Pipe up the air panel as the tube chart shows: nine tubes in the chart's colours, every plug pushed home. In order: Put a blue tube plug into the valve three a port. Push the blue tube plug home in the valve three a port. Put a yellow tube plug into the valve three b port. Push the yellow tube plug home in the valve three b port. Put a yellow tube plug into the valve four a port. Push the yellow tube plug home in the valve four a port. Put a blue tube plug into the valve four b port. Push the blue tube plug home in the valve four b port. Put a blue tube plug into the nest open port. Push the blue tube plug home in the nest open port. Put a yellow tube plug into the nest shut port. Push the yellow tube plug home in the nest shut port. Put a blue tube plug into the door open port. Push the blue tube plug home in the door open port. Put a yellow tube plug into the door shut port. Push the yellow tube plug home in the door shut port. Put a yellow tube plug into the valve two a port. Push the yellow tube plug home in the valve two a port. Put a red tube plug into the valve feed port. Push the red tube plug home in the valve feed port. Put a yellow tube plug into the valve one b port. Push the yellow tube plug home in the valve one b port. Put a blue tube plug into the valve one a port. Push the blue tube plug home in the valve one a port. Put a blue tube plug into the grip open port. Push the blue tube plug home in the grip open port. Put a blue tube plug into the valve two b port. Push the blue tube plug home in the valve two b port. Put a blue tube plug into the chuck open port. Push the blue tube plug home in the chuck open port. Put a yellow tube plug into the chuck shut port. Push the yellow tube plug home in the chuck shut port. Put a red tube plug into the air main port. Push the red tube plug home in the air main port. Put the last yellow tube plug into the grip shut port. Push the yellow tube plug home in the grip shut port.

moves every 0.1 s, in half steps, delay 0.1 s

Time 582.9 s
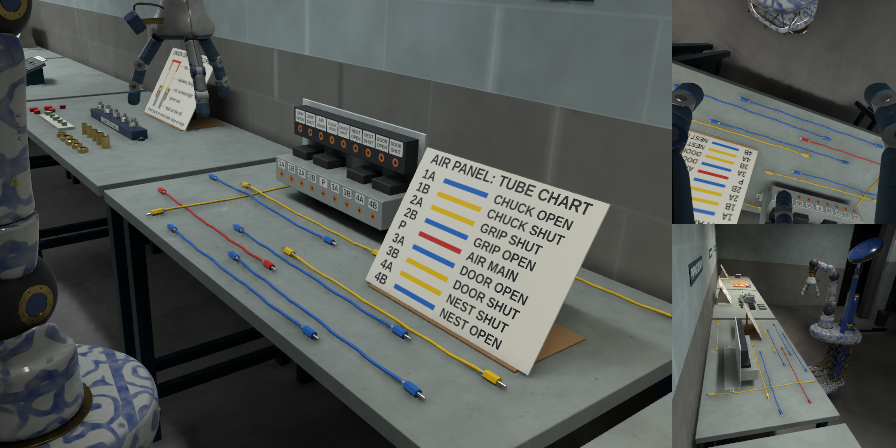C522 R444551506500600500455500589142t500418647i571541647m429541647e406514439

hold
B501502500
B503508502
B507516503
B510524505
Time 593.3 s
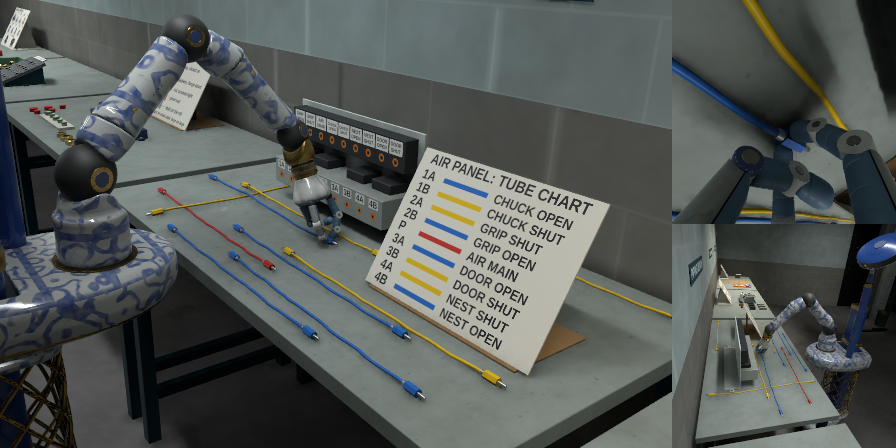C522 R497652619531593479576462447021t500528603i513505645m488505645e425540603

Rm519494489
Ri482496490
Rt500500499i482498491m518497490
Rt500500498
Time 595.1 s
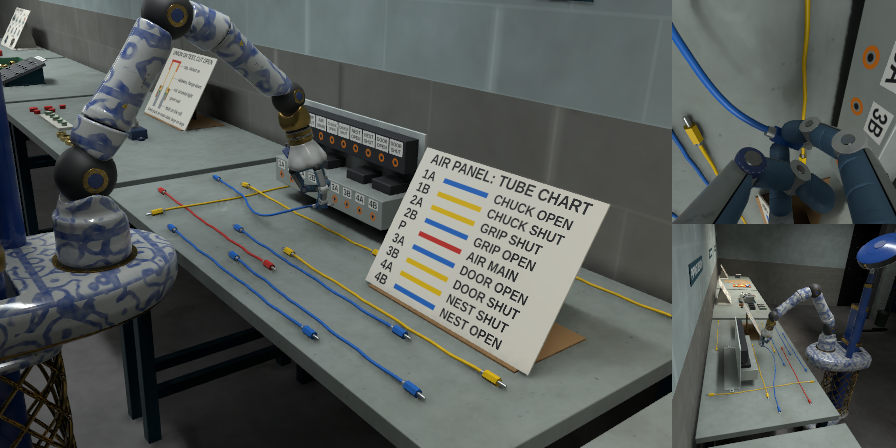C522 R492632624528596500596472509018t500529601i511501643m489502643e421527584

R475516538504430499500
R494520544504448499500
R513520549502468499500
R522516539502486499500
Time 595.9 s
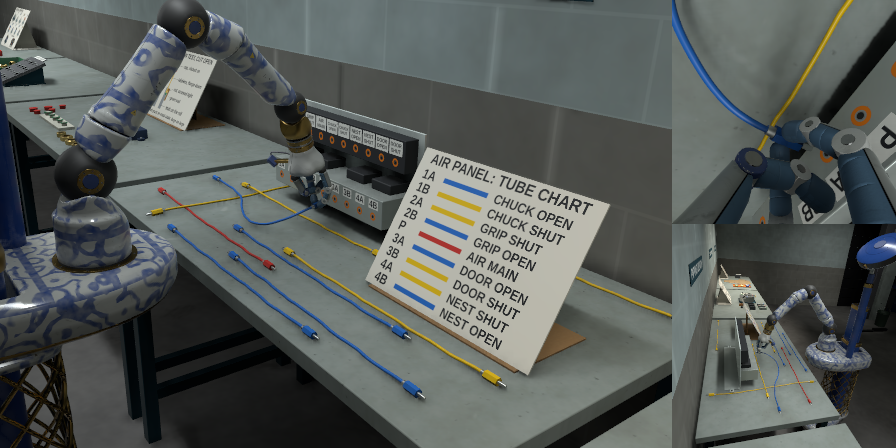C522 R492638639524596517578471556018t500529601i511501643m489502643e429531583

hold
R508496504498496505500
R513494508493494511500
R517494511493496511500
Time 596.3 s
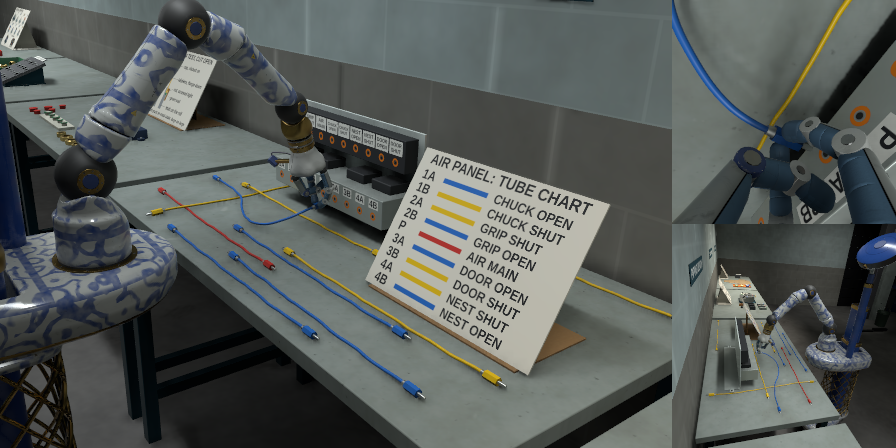C522 R492638640523596517578472556018t500529601i511501643m489502643e430532583

R516496509494498508500
R511496507
R508500506
R506500504500498500500
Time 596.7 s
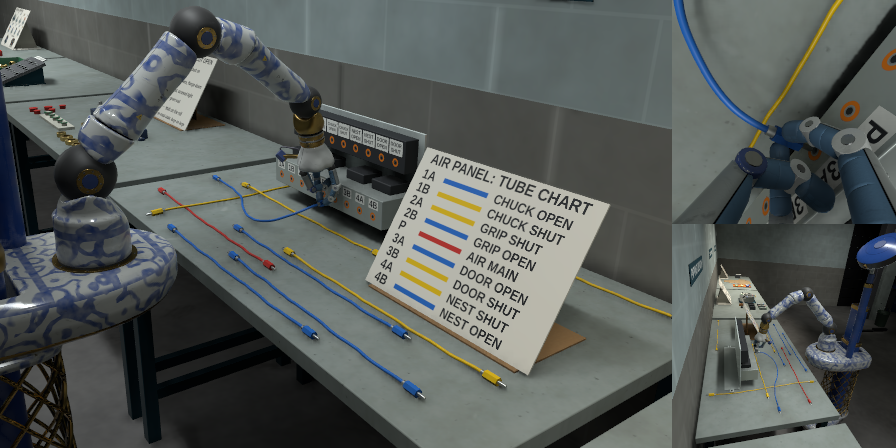C522 R495637642516598513578479559017t500528601i511501643m489502643e434535584

R506500504
hold
hold
hold
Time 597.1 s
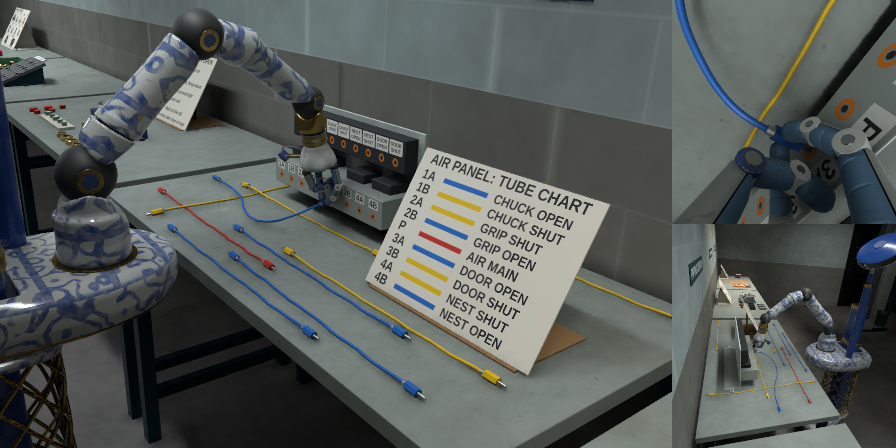C522 R496637642516598513577479560018t500529601i511501643m489502643e435536585

R502498499
R503496501
R503494501
R503494501
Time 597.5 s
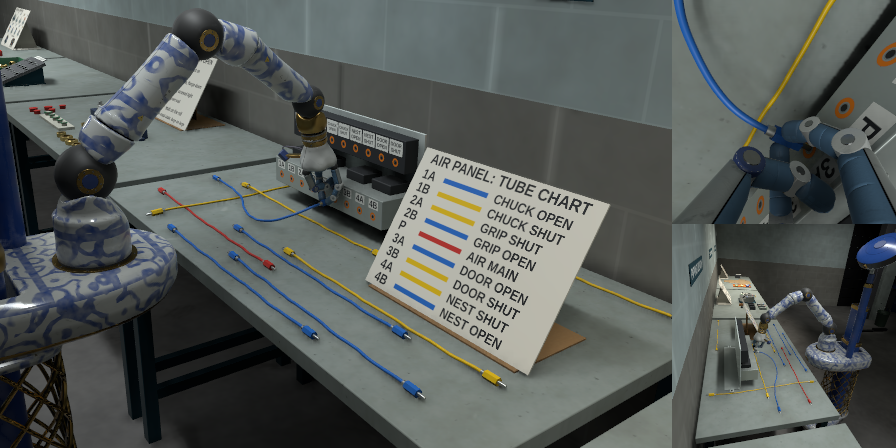C522 R496637642516598513577479560017t500528601i511500643m489501643e435536585

R503494501
R503496501
R505498502
R506498504
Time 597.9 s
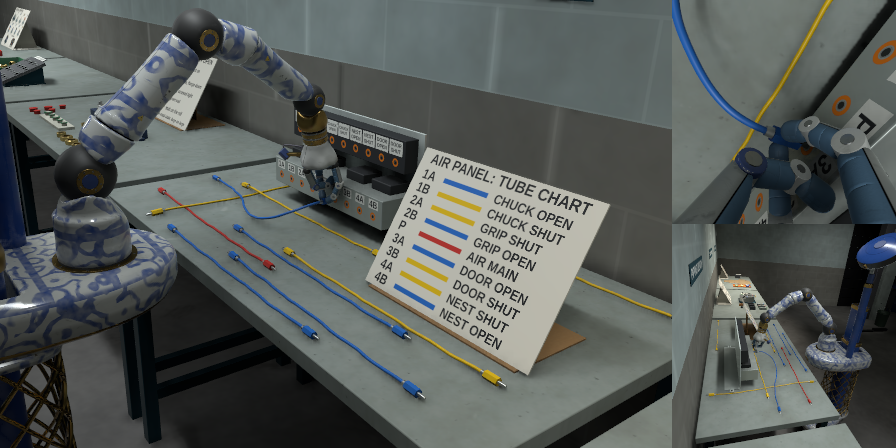C522 R496636643516598513577479560018t500529601i511500643m489501643e435536585

R506498504
R508500506
R508500506
R508500506501500497500
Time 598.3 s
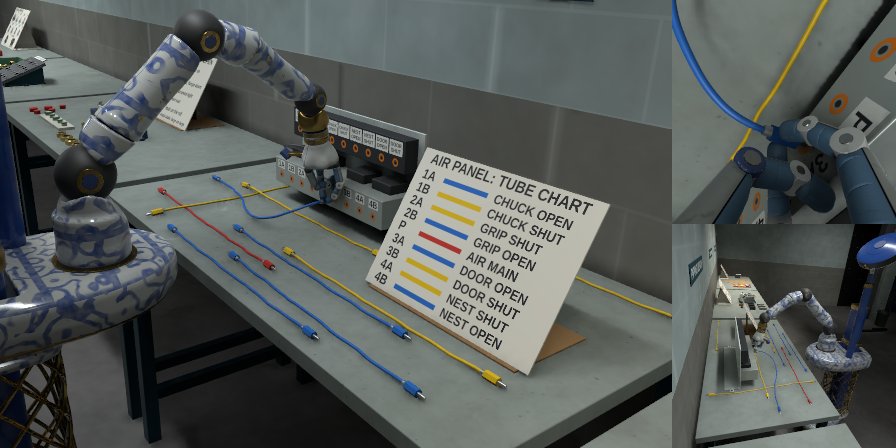C522 R497636643516598513577480560018t500529601i511498642m489499643e436537585

R503500503509502489500
R499500498516504478500
R496500495520504472500
R494500496520504472500
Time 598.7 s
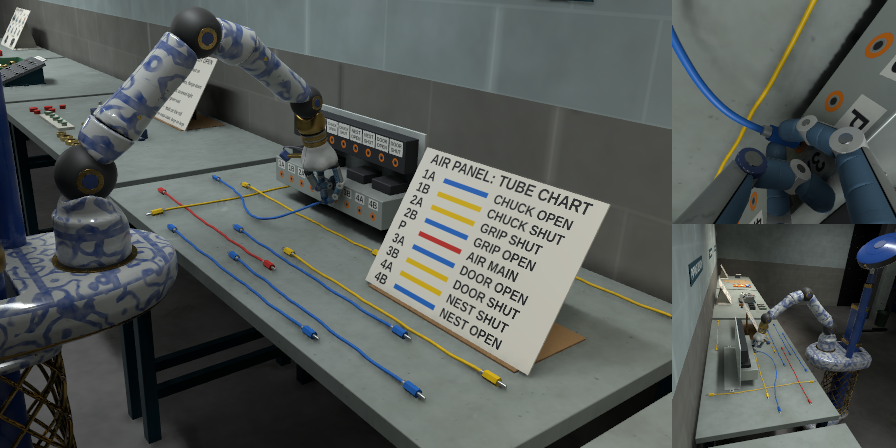C522 R498636644523596518576471557018t500528601i511498642m489499643e433535584

R495498498513502483500
hold
hold
hold
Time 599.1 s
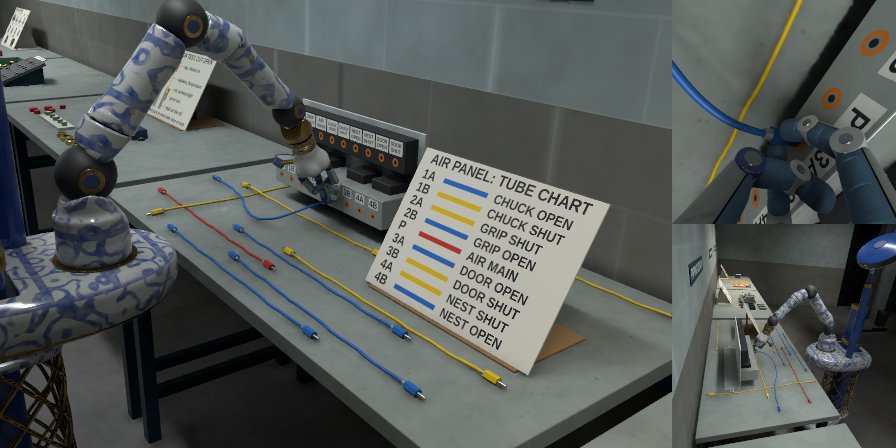C522 R498636644535590526573456553018t500529601i511498643m489499643e428531583

Rt500500502i502503499m499503498
Ri509505499m491505499
hold
Ri509506499m491505499
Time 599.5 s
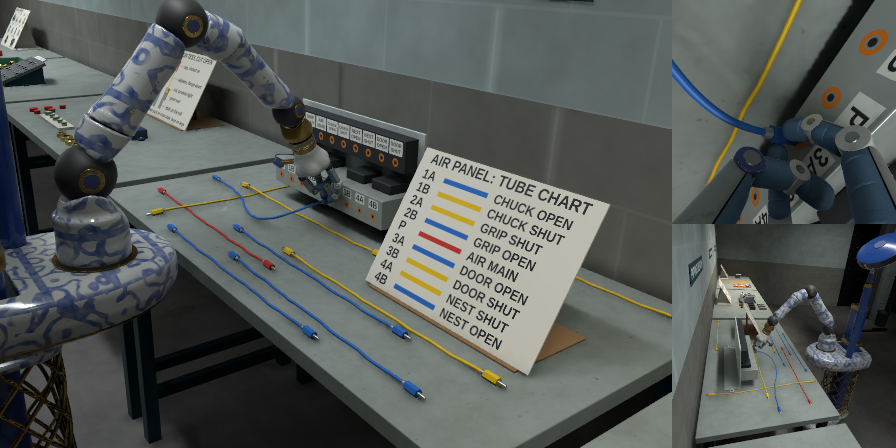C522 R498636644535590526573456553023t500529602i515501642m485502642e428530583

Rt500500499i504506503m496506503
Rt500500498i499505504m501505504
Ri496503504m504503504
Ri496502502m504501502
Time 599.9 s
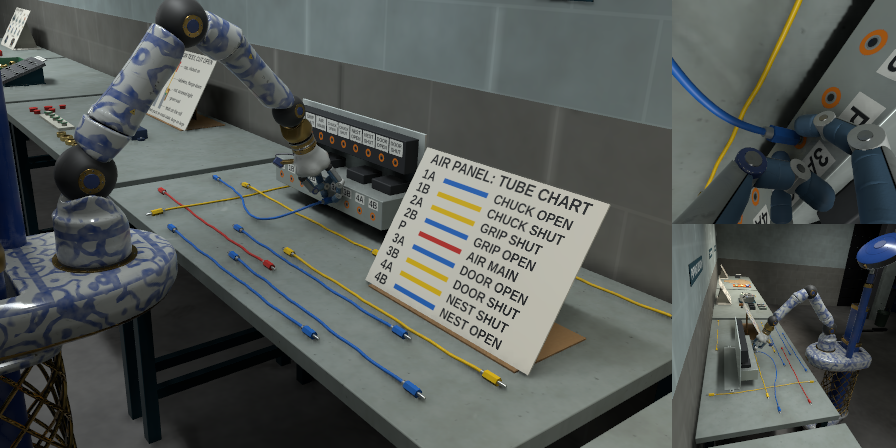C522 R498636643535590526573456553032t500529601i520508645m480509645e428530583

Rt500500501i498501501
Ri499501501
Rt500500502
Rt500500501
R497500499499500498500
R489504491502500495500
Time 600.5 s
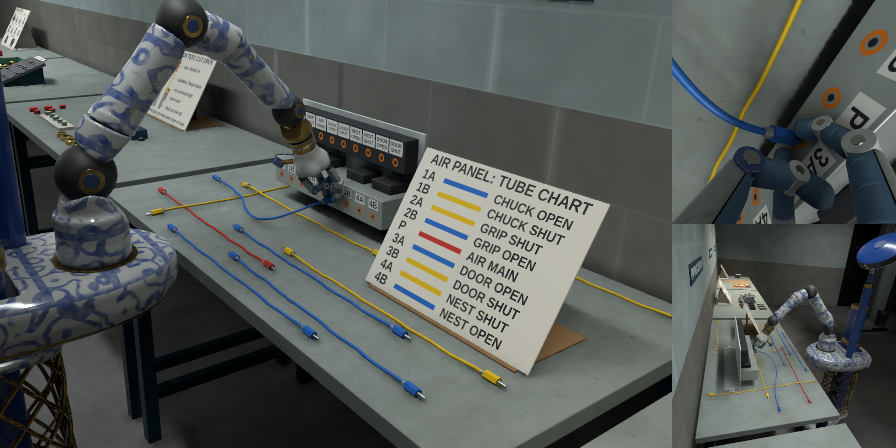C522 R498636643535590526573456553029t500529602i517509647m483509646e428530583

R478506486506500492500
R478506484507500491500
R481506488506502492500
R489504493
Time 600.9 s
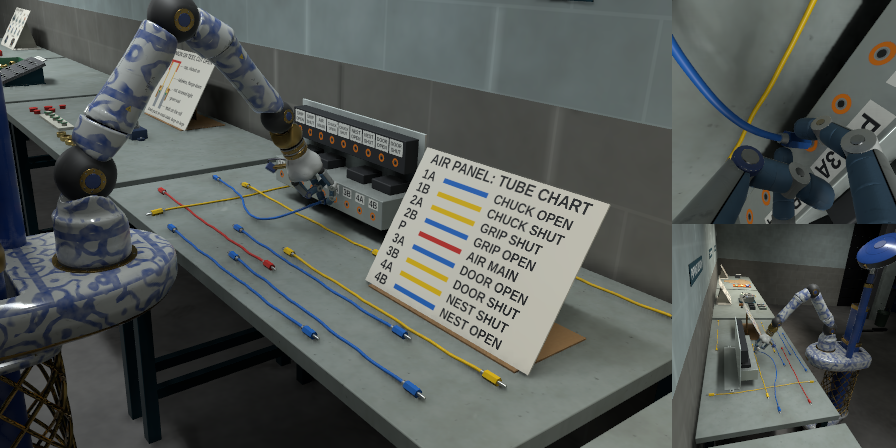C522 R494637641540587529570450551029t500529602i517509647m483509646e425528583

hold
R499500498500500500500
hold
R500500500
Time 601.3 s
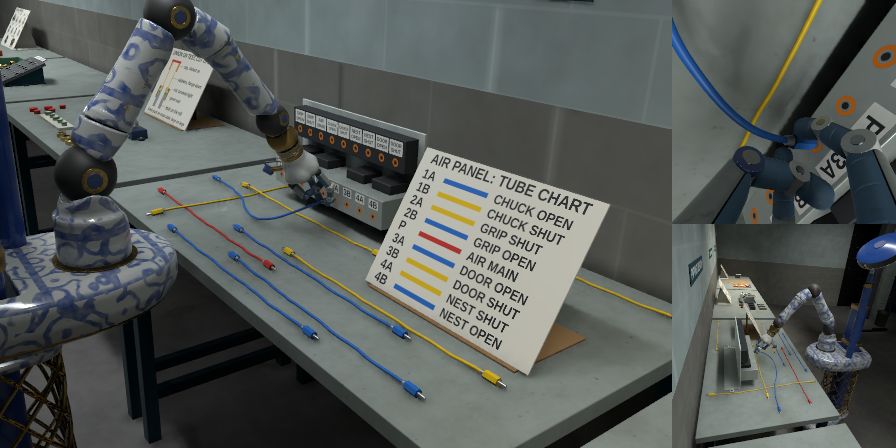C522 R493638640542586530570449550029t500529602i517509647m483509646e422527584

Ri492496500m509495501
Ri484491493m515492494
Ri484491492m516492493
Ri481490489m519491489
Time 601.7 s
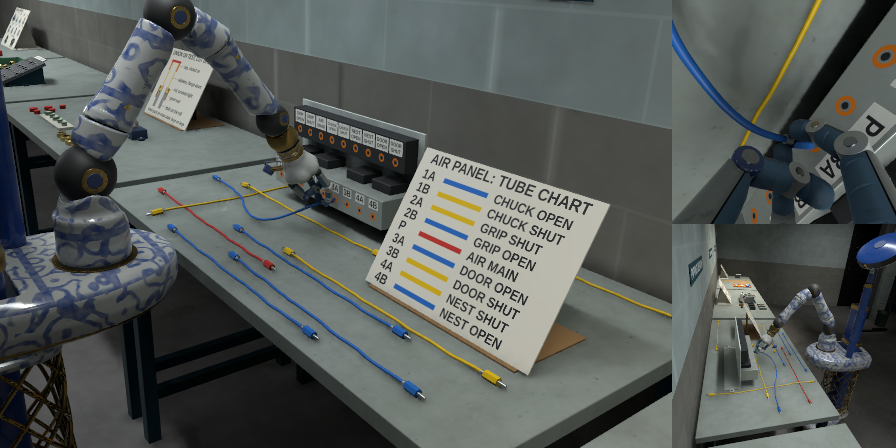C522 R493638640542586530570449550019t500529603i511504645m489504646e422527584

Ri481493487m519494487
Ri481495488m520496488
hold
Rt500500499
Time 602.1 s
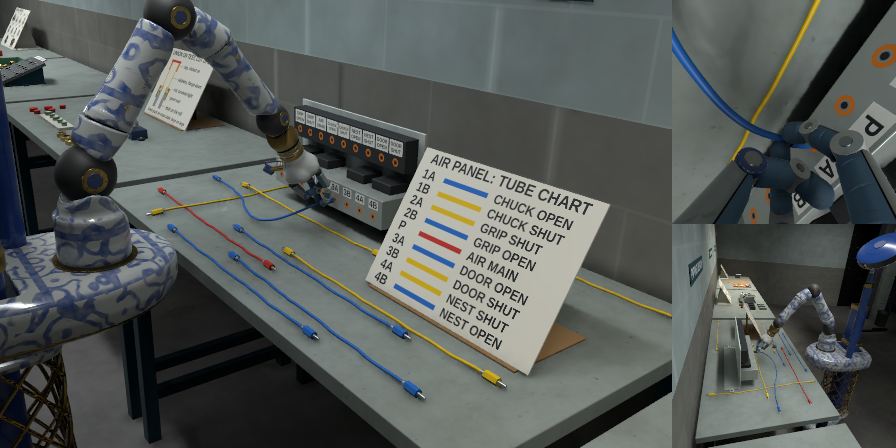C522 R493637641542586530570449550015t500529603i509502644m491501644e423527584

Rt500499498
hold
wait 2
R505500502
R511500509
